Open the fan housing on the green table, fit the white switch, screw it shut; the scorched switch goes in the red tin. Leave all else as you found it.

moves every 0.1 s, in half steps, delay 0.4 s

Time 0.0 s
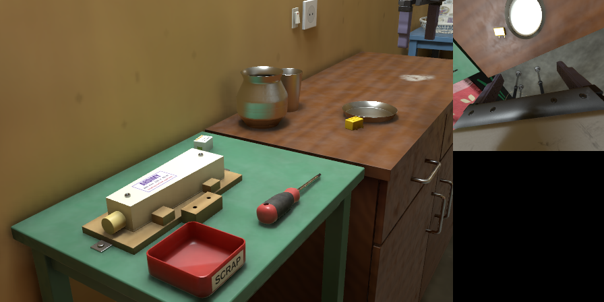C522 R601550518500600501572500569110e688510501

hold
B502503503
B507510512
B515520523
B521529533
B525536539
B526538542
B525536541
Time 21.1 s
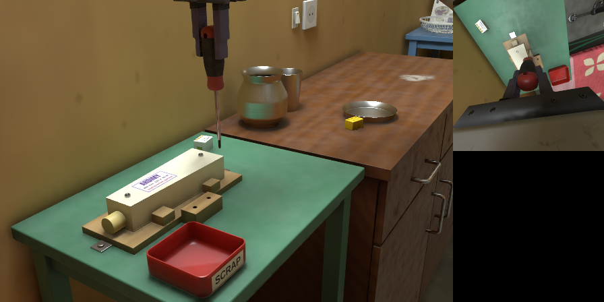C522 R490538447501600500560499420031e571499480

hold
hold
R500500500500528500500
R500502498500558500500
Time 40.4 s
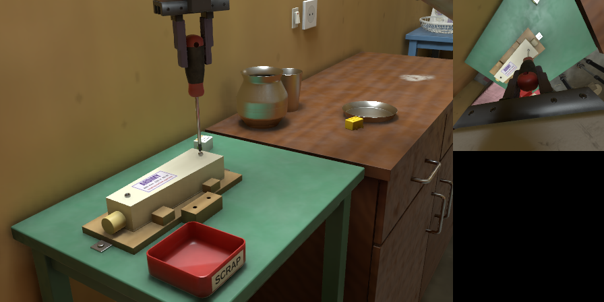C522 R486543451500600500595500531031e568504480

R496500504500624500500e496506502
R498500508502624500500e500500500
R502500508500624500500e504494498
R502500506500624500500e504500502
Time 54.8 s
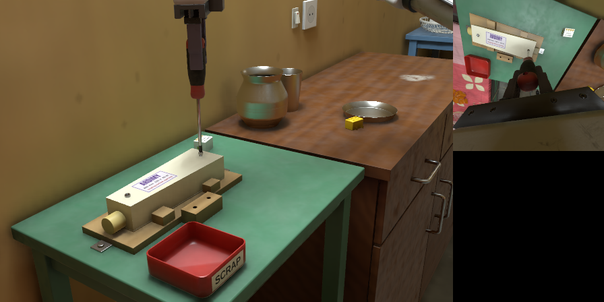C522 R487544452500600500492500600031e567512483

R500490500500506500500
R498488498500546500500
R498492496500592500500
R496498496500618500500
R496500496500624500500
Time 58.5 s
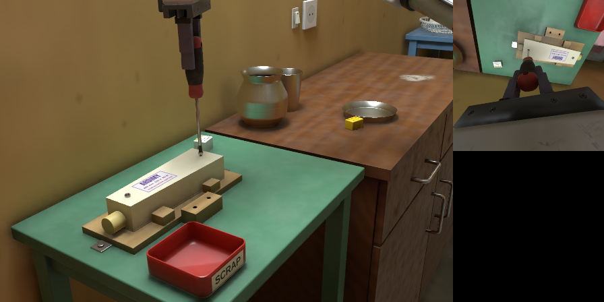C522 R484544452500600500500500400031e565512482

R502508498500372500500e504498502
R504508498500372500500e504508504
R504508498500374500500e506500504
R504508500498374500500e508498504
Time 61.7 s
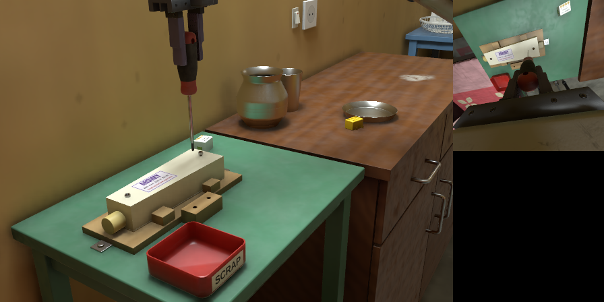C522 R483541445501600500573499568031e564504477

R481502473500618500500e477504485
R481500473500620502500e481498483
R481498473502620502500e477500481
R481498475502620500500e477500479
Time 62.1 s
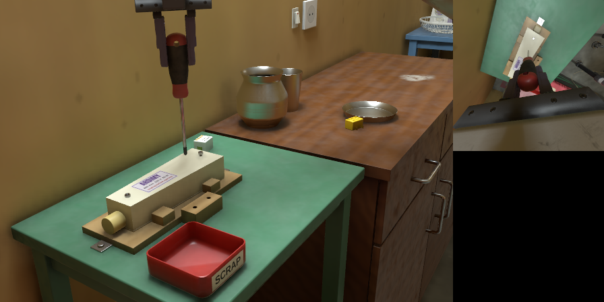C522 R479541440500600500600500491031e560501473

R481500473500618500500e479492477
R481500473500620500500e477502481
R481498473500620500500e477502479
R481500473500620500500e481494477
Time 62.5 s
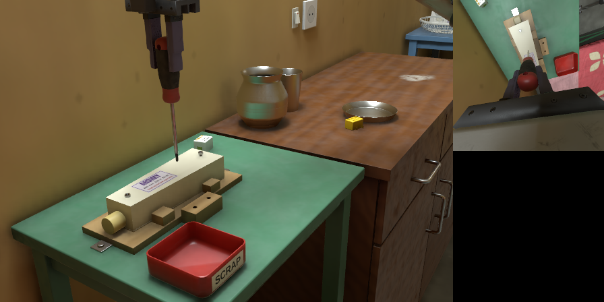C522 R475541435500600500568500427031e557501470

R481500475502618500500e479500477
R481500473502618500500e479502479
R481502473500620500500e481496475
R479500473500620500500e479502477
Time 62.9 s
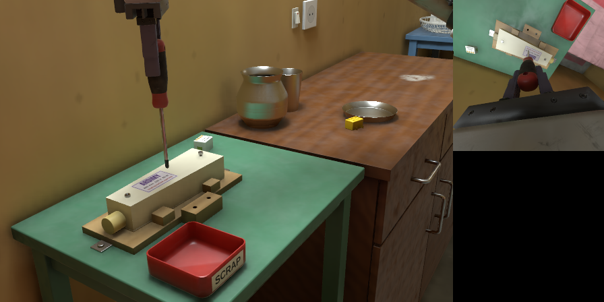C522 R471541429500600500481500402031e552501465

R481500473502620500500e479504475
R481502473502620500500e483496473
R481502473502620502500e485492473
R481498473500616502500e481504477
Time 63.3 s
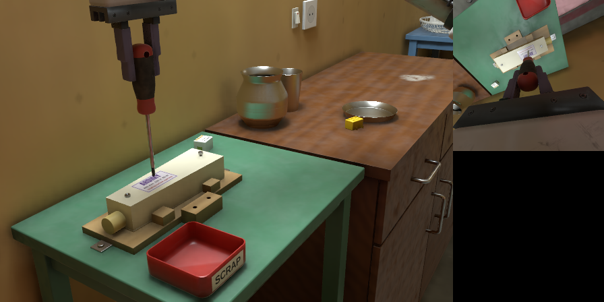C522 R468541424500600500420500439031e548500461

R485500479500600500500e483506479
R487502483500578500500e487500481
R492500492500546500500
hold
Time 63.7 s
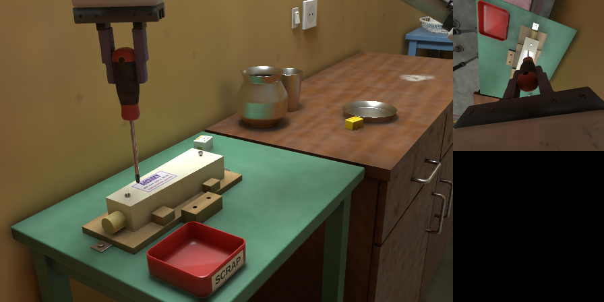C522 R463541418500600500404499528031e544500455

R500500500500504500500
hold
hold
hold
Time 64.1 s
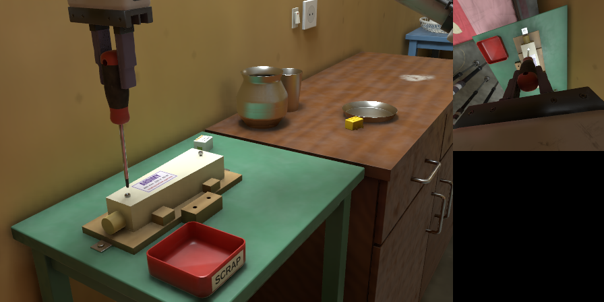C522 R461541416500600500421500561031e542500452

R500504500
R498508498
R498512498
R498512500
R500512500
R500512500
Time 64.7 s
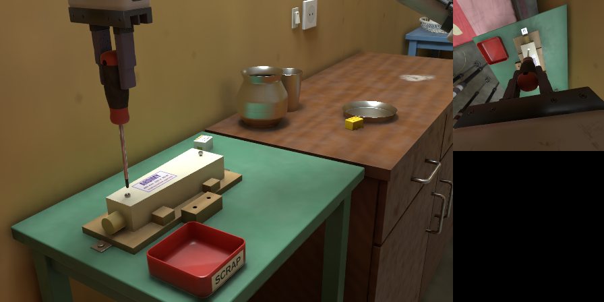C522 R461542416500600500421500561031e542501452

R500512500
R500512500
R500500500
hold
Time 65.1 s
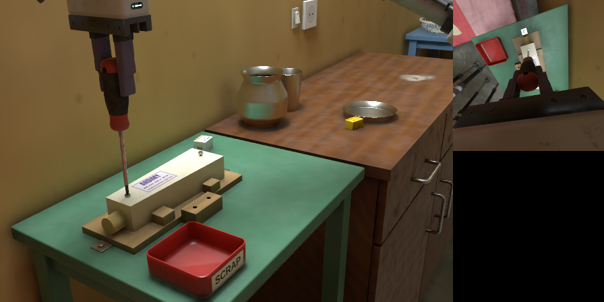C522 R461544415500600500421500561031e542502453

hold
hold
hold
hold
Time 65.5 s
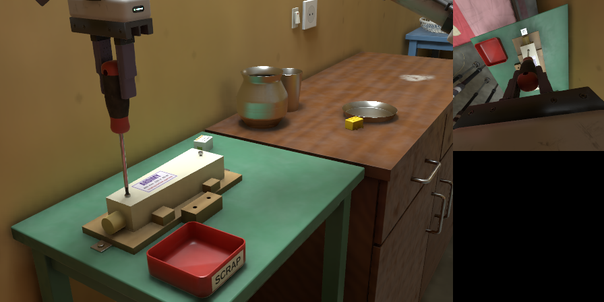C522 R461545415499600500421499561031e542502453

R500506500
R500512498498492500500
R498514500498452500500
R496514502498408498500
R494514502498380498500
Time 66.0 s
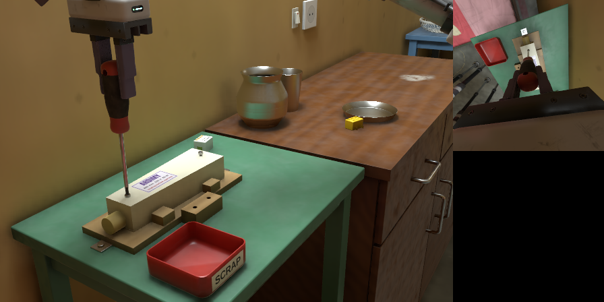C522 R461545415500600500421499561031e542502453

R494514500498374498500
R494514500498374498500
R492514498498374498500
R492514498498374498500
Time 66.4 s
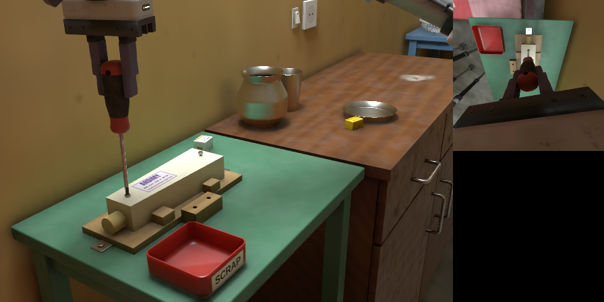C522 R461545416499600500401499514031e541504454

R494514496498374498500
R494514496498374498500
R496514494498374498500
R496514494498374498500
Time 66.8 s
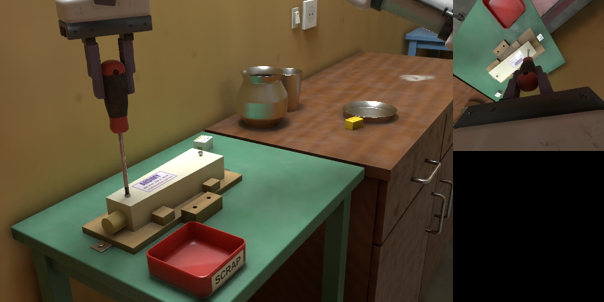C522 R460545416500600501419500441031e539507453

R498512494498374498500
R498512494498374498500
R500512494498374498500
R502512494498374500500
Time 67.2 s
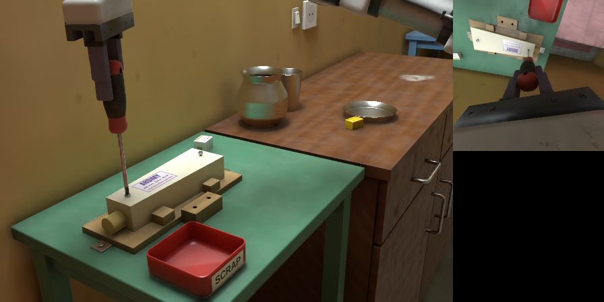C522 R459545415500600501503501400031e537510452

R502512494498374500500
R502512496498374498500
R502512496498374498500
R504512498498374498500e504504508
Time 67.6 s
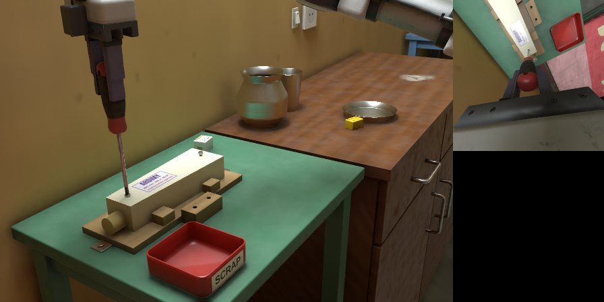C522 R459545413500600501579501438031e536512452

R506512500496374500500e505500512
R506512500496374500500e503504512
R504512502498374498500
R502512502498374498500
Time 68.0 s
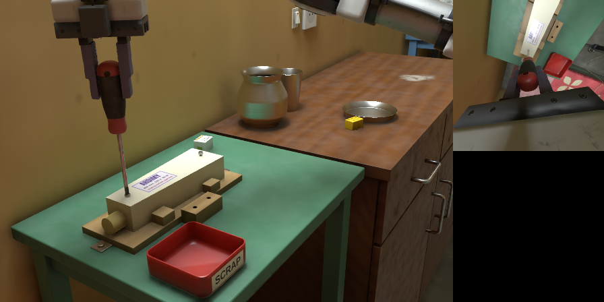C522 R460545413500600501600500510031e536513452

R502512504498374498500
R502512504496374498500
R502512504498382498500
R500512502498422498500
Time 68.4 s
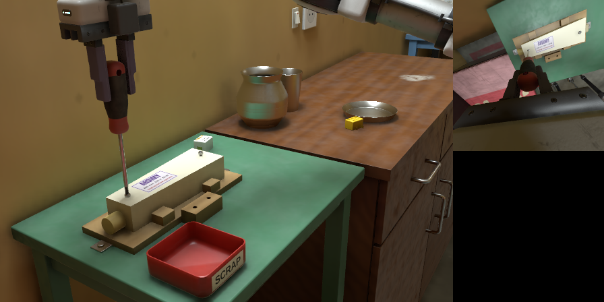C522 R461545413500600501557499582031e537513454

hold
hold
hold
R500502500
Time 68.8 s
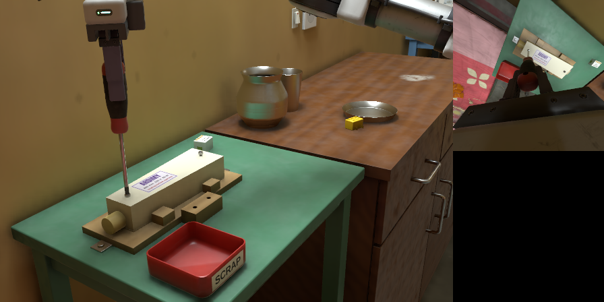C522 R462545414499600501475499597031e537515455

R498492502498506500500
R498490500498546500500
R498490496500592500500
R498496494500618500500
R496500494500624500500
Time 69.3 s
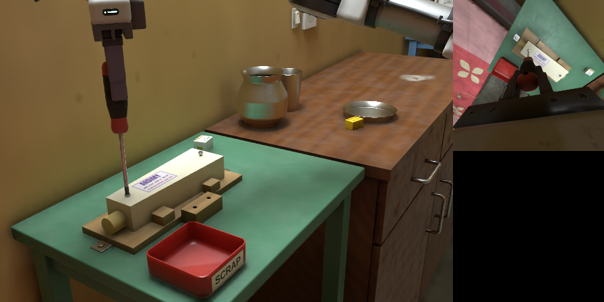C522 R461545415500600501473499596031e537515455

R496502496500624500500
R494500496500624502500
R494500500500624502500
R494498500500624500500
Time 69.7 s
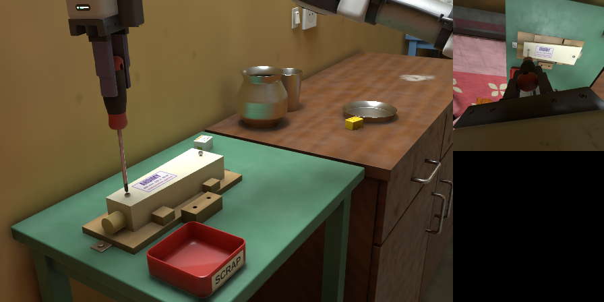C522 R461543414500600500534500594031e537513454

R494500502500624500500
R494500502502624500500
R496500504502624500500
R496498504500624500500
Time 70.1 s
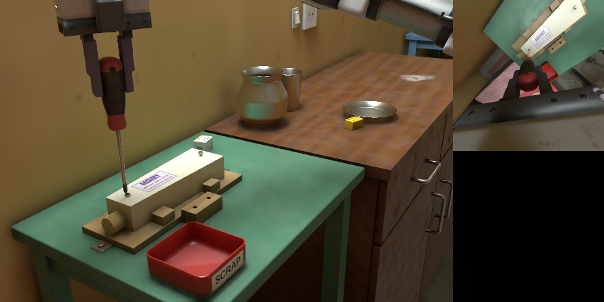C522 R460543413500600500597500524031e537510452

R496500506500624500500
R498500506500624500500
R500500506502624500500
R502500506502624500500
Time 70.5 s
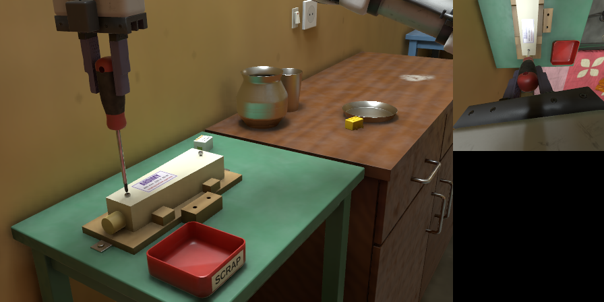C522 R459543414500600500587500451031e537509451

R502498506500624502500
R502498506500624502500
R504500506500624500500
R506502504500624498500
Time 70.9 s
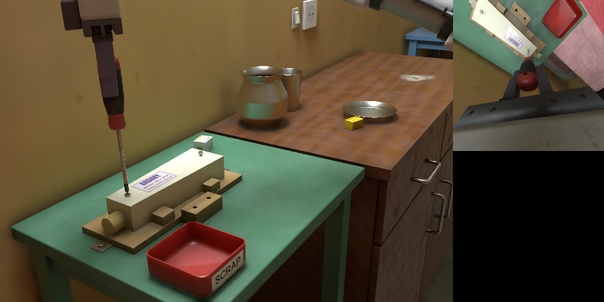C522 R458544415500600500508500400031e538505451

R506502502500624500500
R506502502502618500500e506494504
R504502500500576500500
R502502500500532500500
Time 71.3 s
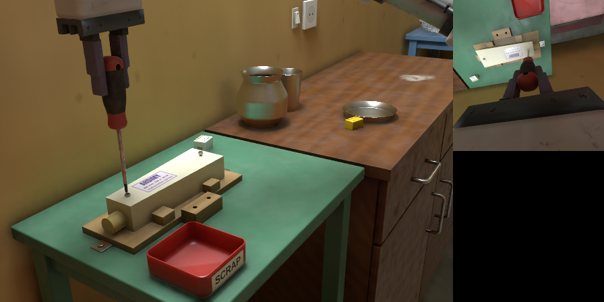C522 R459544416500600500437500422031e540503451

hold
hold
R500506500
R500514498500492500500
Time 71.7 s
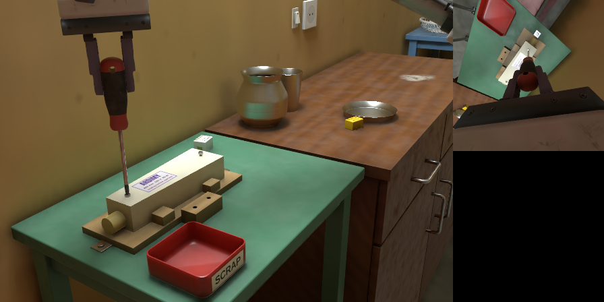C522 R460544416500600500402500478031e541501452

R498512498500452500500
R496510498500408500500
R492510498500380498500
R494510498500374498500
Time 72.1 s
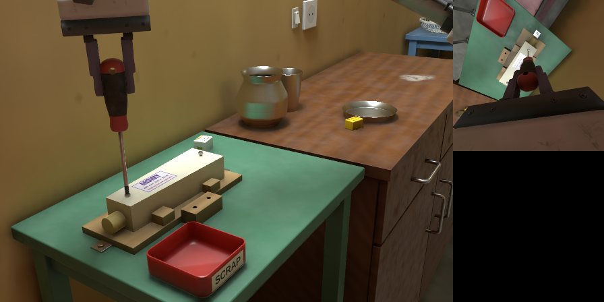C522 R460545416500600500403500477031e541501452

R494510496498374498500
R496510496498374500500
R496510494500374500500
R498510494500374500500
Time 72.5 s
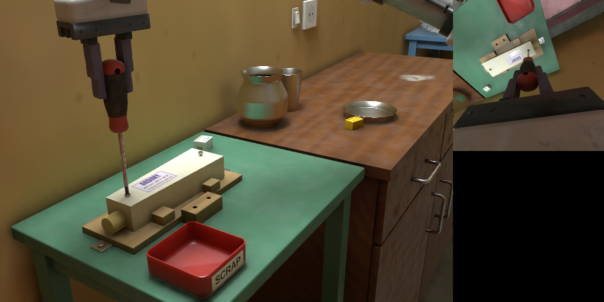C522 R459545416500600500434500425031e540504452

R498510494500374498500
R500510496500374498500
R502510496498374500500
R502510496498374500500
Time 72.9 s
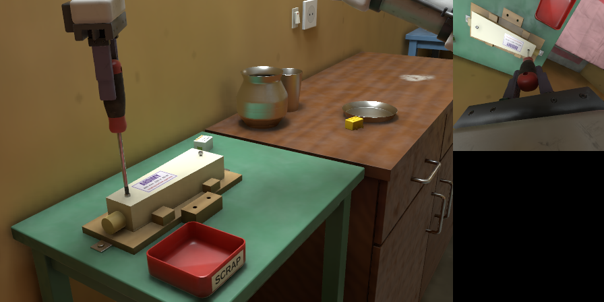C522 R459545414500600500525500403031e538508452

R504510496500374500500
R504510496500374500500
R504510500500374500500
R504510502498374498500
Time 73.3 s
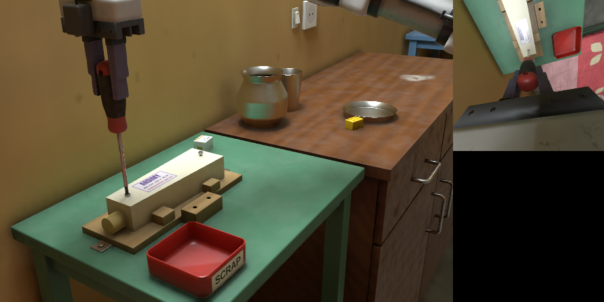C522 R459545414500600500585500447031e537510452

R504510502498374498500
R504510502500374500500
R504510504500374500500
R502510506498374500500e506498508
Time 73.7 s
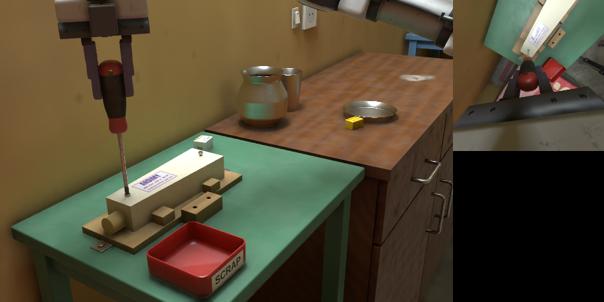C522 R460545413500600500595500531031e537512453

R500510506498374498500e508496506
R500510506500382500500
R500510502500422500500
hold
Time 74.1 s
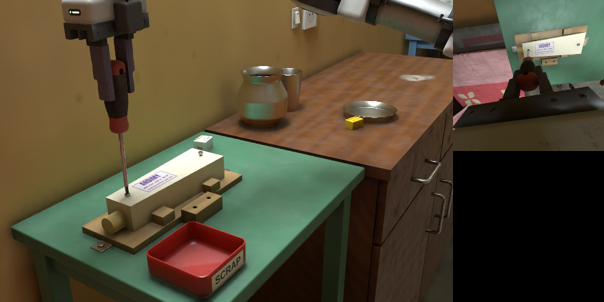C522 R461545414500600500538500593031e537514454

hold
hold
R498500500
R500492500500506500500
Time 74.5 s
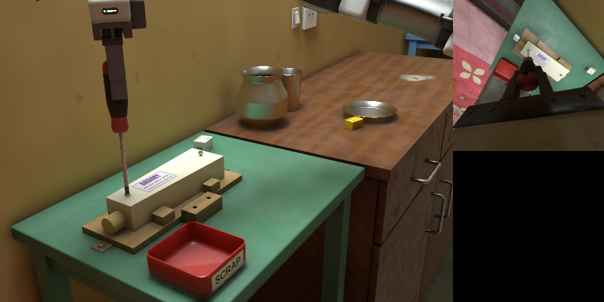C522 R462545415500600500473500596031e538513455

R500490498500546500500
R500492496500592500500
R496496494500618500500
R496500494500624500500
R496500494500624500500
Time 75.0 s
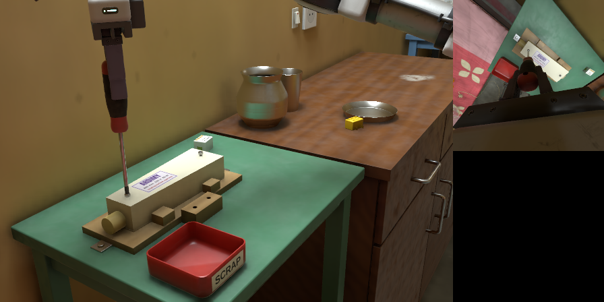C522 R461544415500600500474500596031e538513455

R496500496500624502500
R494498498500624502500
R494500500500624500500
R492500500500624500500
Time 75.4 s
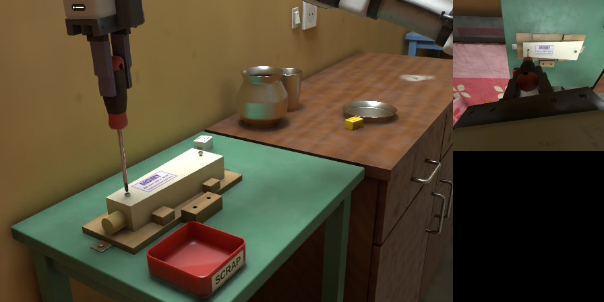C522 R461543414500600500545500590031e538510453

R492500502500624500500
R494498504500624500500
R496500504500624500500
R496500506502624500500
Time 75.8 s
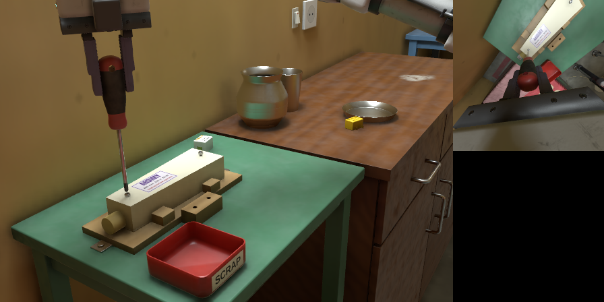C522 R460543413500600500599500513031e538507452

R498500506502624500500
R500498506500624500500
R502500506500624500500
R502498506502624500500
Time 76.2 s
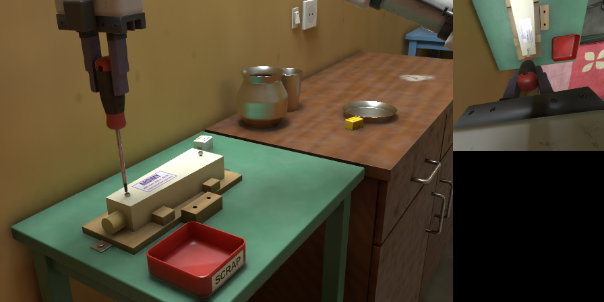C522 R459543414500600500581500441031e538505451

R504500506502624500500e506492502
R504500506500624500500
R506500506500624500500e506496506
R506500502500624500500e502506508
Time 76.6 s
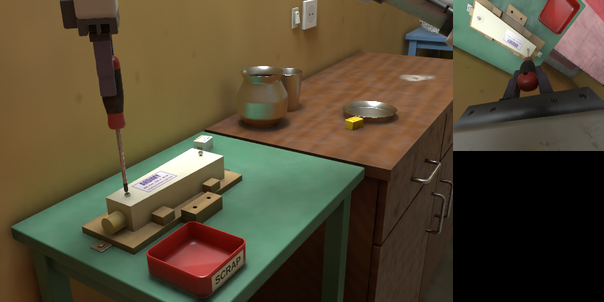C522 R458543415500600500507500400031e540502450

R506504500502616500500
R504512500500576500500
R502514500500524500500
R498512500500458500500
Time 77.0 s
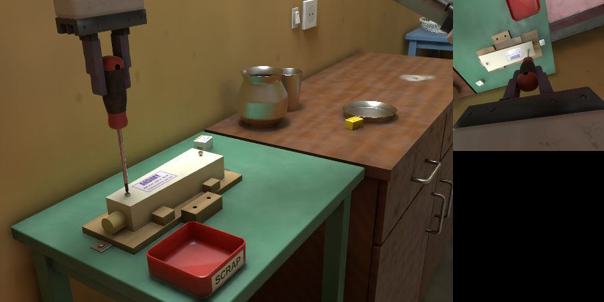C522 R459543416500600500422500438031e541501451

R494510500500408498500
R492510498500380498500
R494510498500374498500
R496510496500374500500
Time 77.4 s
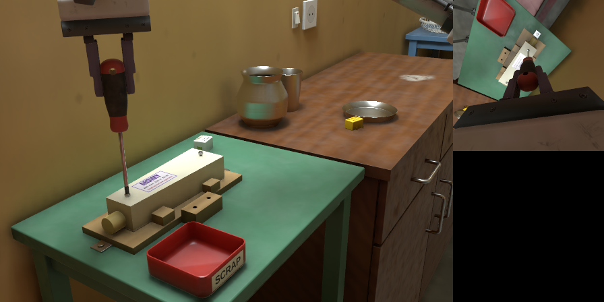C522 R460545416500600500403500476031e542501452

R496510496498374500500
R496510496500374498500
R496510494500374498500
R498510494500374500500e496510502
